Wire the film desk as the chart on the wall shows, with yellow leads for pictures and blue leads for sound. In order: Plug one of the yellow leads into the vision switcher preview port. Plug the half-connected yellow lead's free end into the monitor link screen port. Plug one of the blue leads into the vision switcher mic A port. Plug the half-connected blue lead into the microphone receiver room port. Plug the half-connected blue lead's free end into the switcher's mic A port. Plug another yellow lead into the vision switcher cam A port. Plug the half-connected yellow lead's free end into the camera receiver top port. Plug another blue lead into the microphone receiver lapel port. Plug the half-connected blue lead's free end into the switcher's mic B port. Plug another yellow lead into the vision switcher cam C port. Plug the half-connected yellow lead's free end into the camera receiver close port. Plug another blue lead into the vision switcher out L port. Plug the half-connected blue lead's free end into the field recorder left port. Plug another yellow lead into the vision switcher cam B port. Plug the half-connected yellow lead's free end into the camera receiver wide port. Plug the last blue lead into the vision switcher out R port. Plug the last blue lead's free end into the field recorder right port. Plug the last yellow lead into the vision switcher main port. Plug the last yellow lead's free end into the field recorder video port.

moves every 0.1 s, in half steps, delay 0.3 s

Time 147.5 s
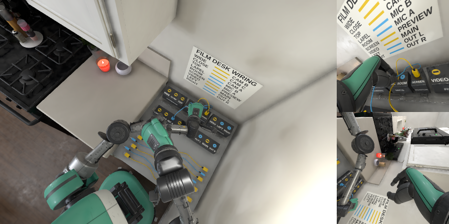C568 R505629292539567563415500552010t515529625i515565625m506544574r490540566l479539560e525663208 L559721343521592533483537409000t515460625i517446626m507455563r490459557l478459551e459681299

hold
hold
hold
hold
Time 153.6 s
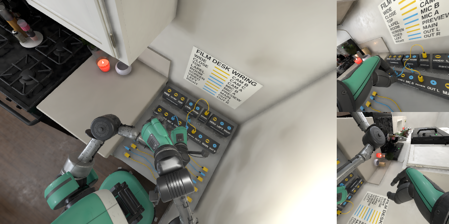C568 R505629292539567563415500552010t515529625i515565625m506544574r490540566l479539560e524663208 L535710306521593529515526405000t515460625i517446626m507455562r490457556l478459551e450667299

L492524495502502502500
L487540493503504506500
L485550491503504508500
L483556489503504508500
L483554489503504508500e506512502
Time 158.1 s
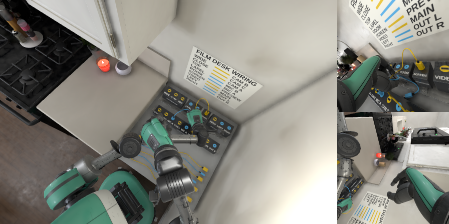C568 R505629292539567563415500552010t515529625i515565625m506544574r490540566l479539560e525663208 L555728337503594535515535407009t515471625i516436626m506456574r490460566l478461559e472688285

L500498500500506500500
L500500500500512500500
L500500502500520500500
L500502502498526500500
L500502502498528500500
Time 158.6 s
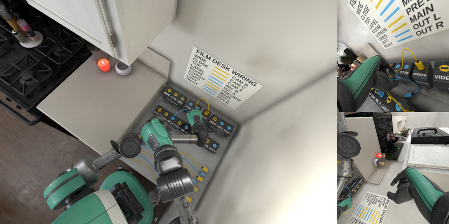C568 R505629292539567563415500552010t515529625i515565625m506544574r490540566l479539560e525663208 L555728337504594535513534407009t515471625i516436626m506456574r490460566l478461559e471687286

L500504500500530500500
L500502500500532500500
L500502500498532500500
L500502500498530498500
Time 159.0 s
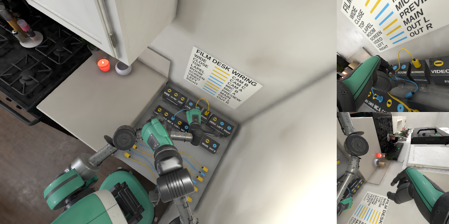C568 R505629292539567563415500552010t515529625i515565625m506544574r490540566l479539560e525663208 L556728337509594534497534406009t515471625i516436626m506456574r490460566l478461559e465684294

L500502500500530500500
L500502502500532500500
L500502502498532500500
L500504502498530500500
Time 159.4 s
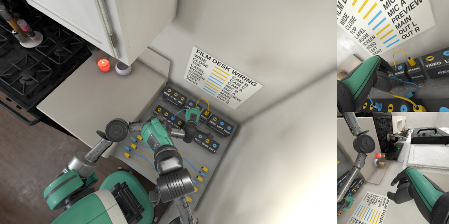C568 R505629292539567563415500552010t515529625i515565625m506544574r490540566l479539560e525663208 L556729337517594531476534409009t515471625i515436626m506456574r490460566l478461559e456682301

L500502502500528500500
L500502500500522498500
L500502500500516498500
hold
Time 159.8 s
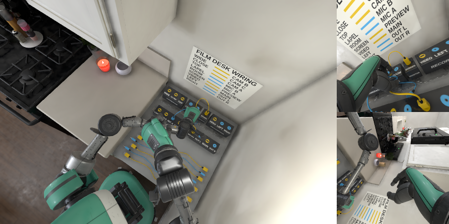C568 R505629292539567563415500552010t515529625i515565625m506544574r490540566l479539560e525663208 L556729337523594526456534417009t515471625i515436626m506456574r490460566l478461559e449682307

hold
hold
L500498500496502496500t500495499i500504499
L500498498493504491500t501490497i501510497m500500498r500500498l501500499
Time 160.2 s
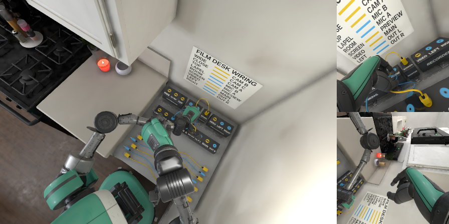C568 R505629292539567563415500552010t515529625i515565625m506544574r490540566l479539560e525663208 L557730337527593523446535423009t515471625i515436626m506456574r490460566l478461559e445683309

L498498498489506487500t500495499i500504499m500500499r499500500l501500500e477502512
L498498498487508483500t500493498i501506498m500500498r500500498l500500499
L498496498486510479500t501489497i502510497m500500497r500500497l500500497
L500496496486510479500t499505502i499495502m500500501r500500501l500500501
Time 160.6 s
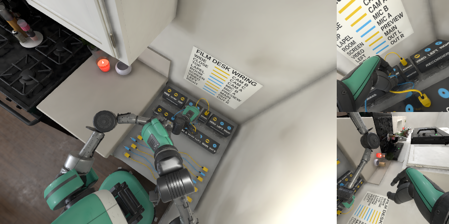C568 R505629292539567563415500552010t515529625i515565625m506544574r490540566l479539560e525663208 L557730337531593520446534423000t516464623i516443624m506456573r490460565l479461559e444683310

L498498498487508483500t499509503
L498500498491506487500t499509502i498491502r500500502l500500502
L500500498495502494500t500503500i499497500m500500501
Li500499500
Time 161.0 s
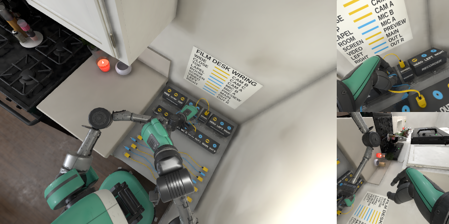C568 R505629292539567563415500552010t515529625i515565625m506544574r490540566l479539560e524663208 L557729336545589508446534423000t515463623i516443625m506456573r490460565l479461558e437685314

L500498500
hold
hold
L504500496
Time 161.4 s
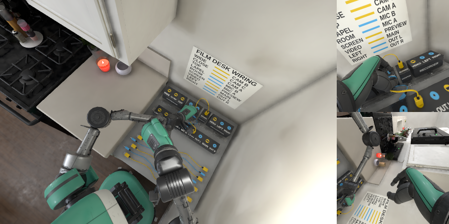C568 R505629292539567563415500552010t515529625i515565625m506544574r490540566l479539560e524663208 L557729335549587504446534423006t515468624i515439625m506456574r490460566l478461560e435687315

L511500493
L509500493
hold
hold
Lt500498500i500503500
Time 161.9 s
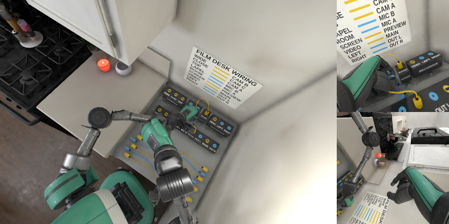C568 R505629292539567563415500552010t515529625i515565625m506544574r490540566l479539560e524663208 L559729335549587504446534423005t515468624i516438626m506456574r490460566l478461560e436687315

Lt500496500i500505500
Li500505500
Lt500496500i501506500
Lt500497500i501506500
Lt500497500i501506499
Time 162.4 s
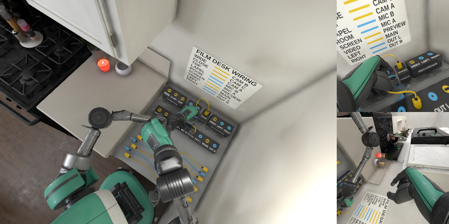C568 R505629292539567563415500552010t515529625i515565625m506544574r490540566l479539560e524663208 L559729335549587504446534423002t515466624i516441626m506456574r490460566l478461560e437687314

L500498500t500497500i501506498
L500492500t500496500i501506498
L500482500t500495500i501505499e500484496
L500470500t500495500
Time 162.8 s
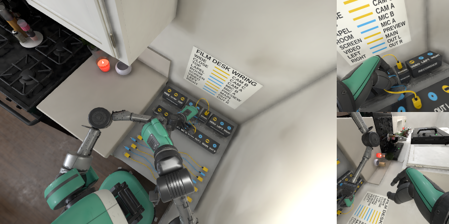C568 R505629292539567563415500552010t515529625i515565625m506544574r490540566l479539560e524663208 L559729335549587504446534423000t515463624i517447626m506456574r490460566l478461560e437687314

L500460500t500493499
L498460500t500493499
L500454500t501492497i501509497m500500499
L500456500t501486494i502516494m500500497r500500498l501500498
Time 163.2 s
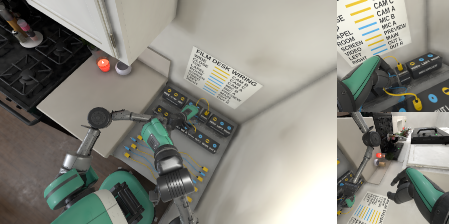C568 R505629292539567563415500552010t515529625i515565625m506544574r490540566l479539560e525663208 L559725335549587504446534423000t515461625i517447626m506456574r490460566l478461560e437685314

L500462500t502480492i503522491r500500497
L500478500m500500497r500500497l501499497
Lm500500497r500500497
Lm500500497r500500497l501500498
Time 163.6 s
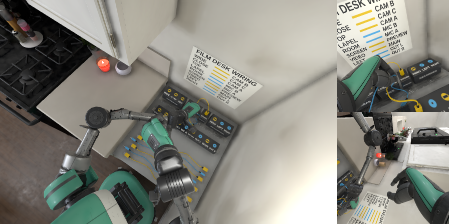C568 R505629292539567563415500552010t515529625i515565625m506544574r490540566l479539560e525663208 L559717335549587504446534423000t515460625i516447626m506456573r490460565l479461559e436682313

Lm500500497r500500497l500500498
L498496498m500500497r500500497l500500498
L496488500m500500497r500499497l500500498
L494480501502502500500m500500497l500499498
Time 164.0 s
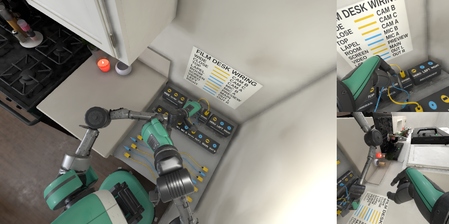C568 R505629292539567563415500552010t515529625i515565625m506544574r490540566l479539560e525663208 L559714335549587504446534423000t516459625i519448626m506456569r490460561l479460556e436681313

L488470503502502502500m500500497r500499498l500499498
L484462503m500499498e488478497
L480458502502502502500r500499499l500499499
L478458502504502502500l500499499
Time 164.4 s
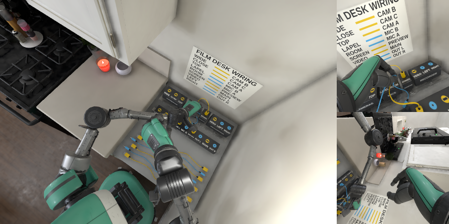C568 R505629292539567563415500552010t515529625i515565625m506544574r490540566l479539560e525663208 L558712335549587505446534423000t516459625i519448626m506456565r490460558l479460553e435680313

L476456502504502502500r499498499
L476458500502502504500
L474462500502502504500t504479493
L474464500504502504500
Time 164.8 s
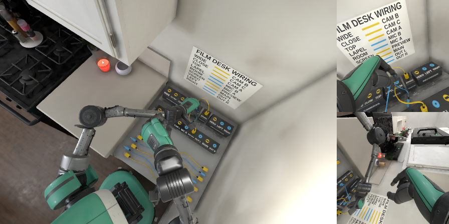C568 R505629292539567563415500552010t515529625i515565625m506544574r490540566l479539560e524663208 L554705336547588506444535424000t515459625i519449626m506455563r490459557l478459551e432677313

L470466497503502506500i501516492
L468466497503502506500t506477492
L464466495501502508500
L460466495501502508500
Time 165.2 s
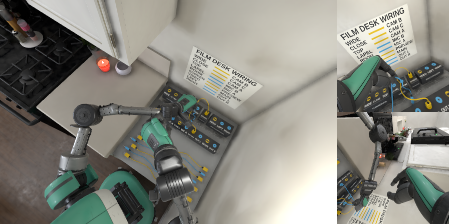C568 R505629292539567563415500552010t515529625i515565625m506544574r490540566l479539560e524663208 L549699336545589506443534425000t511460625i519453624m506455563r490457556l478458551e427675314

L458466492503502508500e470482497
L454460492503504508500
L455460488501504510500i502515493
L455464488501504510500
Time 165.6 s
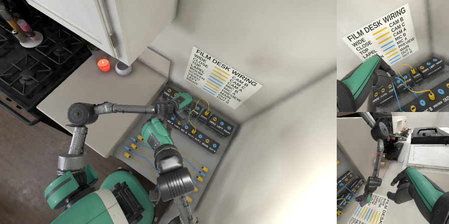C568 R505629292539567563415500552010t515529625i515565625m506544574r490540566l479539560e524663208 L540695336539592507440531426000t510460626i519454624m506455563r490457556l478458551e422673314

L457488488501506512500
L461508491499506512500
L463512491499508512500
L461508487499508510500
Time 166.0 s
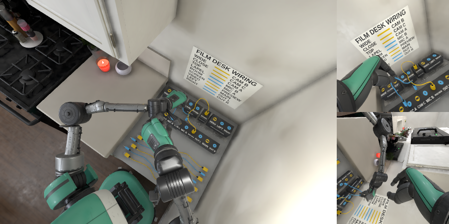C568 R505629292539567563415500552010t515529625i515565625m506544574r490540566l479539560e525663208 L532690335534594507437529428000t510458625i518454624m506455563r490457556l478458551e415671314

L459506483499508508500
L459510481497510508500e468506501
L461512481499510508500e468504499
L464514479501508508500
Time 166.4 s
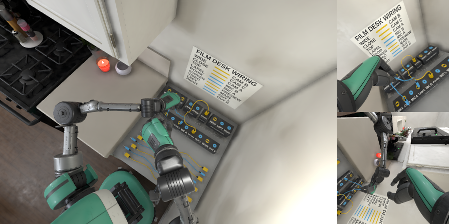C568 R505629292539567563415500552010t515529625i515565625m506544574r490540566l479539560e525663208 L522691332526596506430523432000t509458625i517454624m506455563r490457556l478458551e409672315

L466516477501506508500
L468514475501506508500
L470516473503504506500
L472520474505502506500
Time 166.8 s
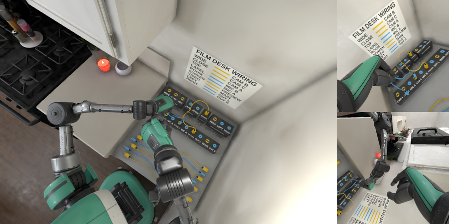C568 R505629292539567563415500552010t515529625i515565625m506544574r490540566l479539560e525663208 L514694328521598504425519437000t509458625i517454624m506455563r490457556l478458551e402674315

L474522474508502505500
L476522476506502504500
L482520480504502504500
L487514485504500504500
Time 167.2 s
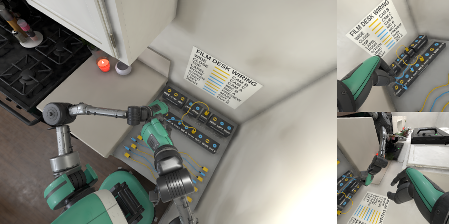C568 R505629292539567563415500552010t515529625i515565625m506544574r490540566l479539560e525663208 L507698323517598506422517439000t509458625i517454624m506455563r490457556l478458551e397676315

L495508492
hold
hold
hold
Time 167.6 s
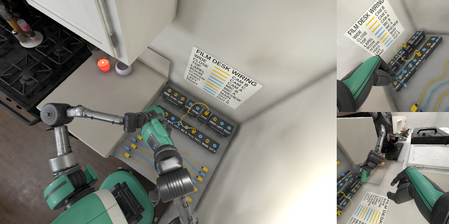C568 R505629292539567563415500552010t515529625i515565625m506544574r490540566l479539560e525663208 L503702319514598510421517441000t509458625i517454624m506455563r490457556l478458551e395678315

hold
hold
hold
hold
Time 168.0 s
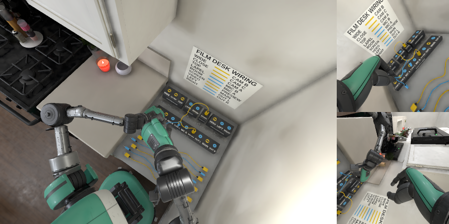C568 R505629292539567563415500552010t515529625i515565625m506544574r490540566l479539560e525663208 L503702318514599510421517440000t509458625i517454624m506455563r490457556l478458551e395678315

hold
hold
hold
hold
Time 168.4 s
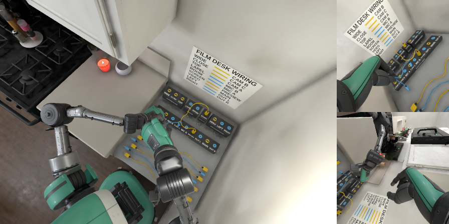C568 R505629292539567563415500552010t515529625i515565625m506544574r490540566l479539560e525663208 L503702318514599510421517441000t509458625i517454624m506455563r490457556l478458551e395678315

hold
hold
hold
hold
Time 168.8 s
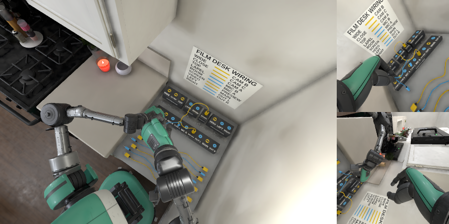C568 R505629292539567563415500552010t515529625i515565625m506544574r490540566l479539560e525663208 L503702318514599510421517441000t509458625i517454624m506455563r490457556l478458551e395678315

hold
hold
hold
hold
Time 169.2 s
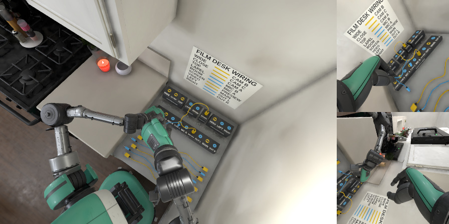C568 R505629292539567563415500552010t515529625i515565625m506544574r490540566l479539560e525663208 L503702318514599510421517441000t509458625i517454624m506455563r490457556l478458551e395678315

R490488495e495486494 L502490500500500498500
R479476490e489470483 L508480501498502496500
R469464483e482458476 L514468501497502492500
R465458481e476452474 L518462504497502492500e506486497
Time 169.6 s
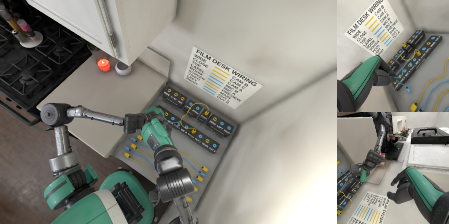C568 R505629292539567563415500552010t515529625i515565625m506544574r490540566l479539560e525663208 L503702318514599510421517441000t509458625i517454624m506455563r490457556l478458551e395678315

R463456481e470452477 L520456504495502490500e508484497
R463456481e464454479 L522452504495502490500e510486497
R463458483e459458481 L524456504497502490500e512490497
R465460483e457462484 L526456504497502488500e514490497
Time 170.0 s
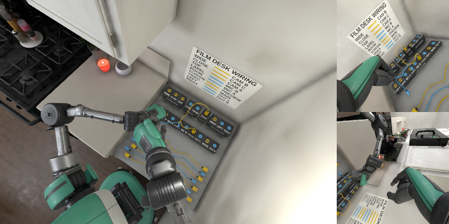C568 R500622289539567563415500553010t515529625i515565625m506544574r490540566l479539560e521655204 L506697319518598508422520441000t509458625i517454624m506455563r490457556l478458551e396676314

R471466486e463470487 L524452506497502486500e512488497
R479476490e473480492 L524452506497502486500
R490486495e486488495 L526448506499500486500
R498496498 L529446509501500486500
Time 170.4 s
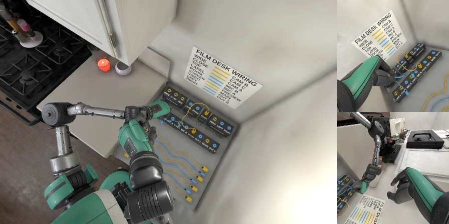C568 R492613285539567563415500552010t515529625i515565625m506544574r490540566l479539560e513646200 L511687320526596505422524442000t509458625i517454624m506455563r490457556l478458551e399673314

L529446509501500486500
L529450509499500486500
L526454506497500488500
L524464500497500490500
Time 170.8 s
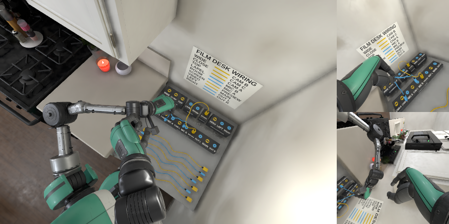C568 R489610284539567563415500553010t515529625i515565625m506544574r490540566l479539560e509643198 L516678321534594504424530442000t509458625i517454624m506455563r490457556l478458551e402670313

L519478492495502492500
L514490481493502493500
L503498470492502495500
L493500459492502497500
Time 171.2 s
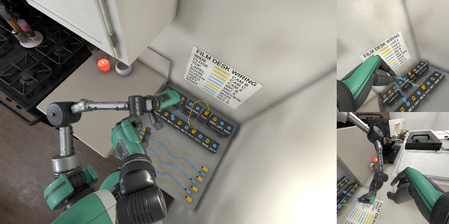C568 R490610284539567564415499552010t515529625i515565625m506544574r490540566l479539560e509643198 L523667323543590502427536442000t509458625i517454624m506455563r490457556l478458551e407668313

L489500459492502499500
L491500465494502499500
L494502479
hold
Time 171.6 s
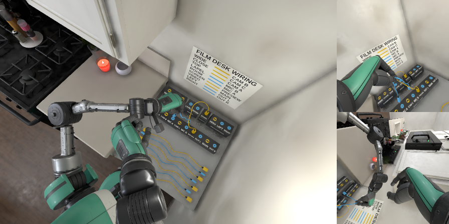C568 R490610284539567564415499552010t515529625i515565625m506544574r490540566l479539560e509643198 L525666316546589497428536441000t509458625i517454624m506455563r490457556l478458551e407668313

L500500500
hold
hold
hold
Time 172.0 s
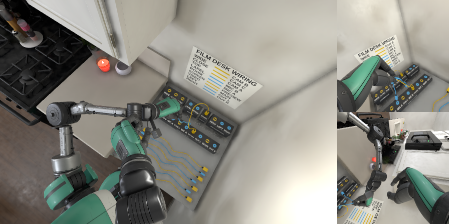C568 R490610284539567564415499552010t515529625i515565625m506544574r490540566l479539560e509643198 L523666312547588494427535441000t509458625i517454624m506455563r490457556l478458551e406668313

hold
hold
hold
hold
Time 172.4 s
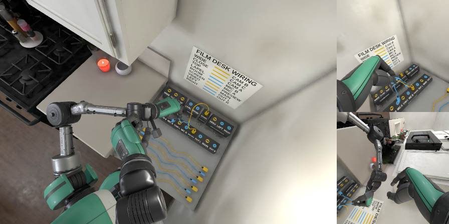C568 R490610284539567564415499552010t515529625i515565625m506544574r490540566l479539560e509643198 L523666312547588494427534441000t509458625i517454624m506455563r490457556l478458551e406668313

hold
hold
hold
hold
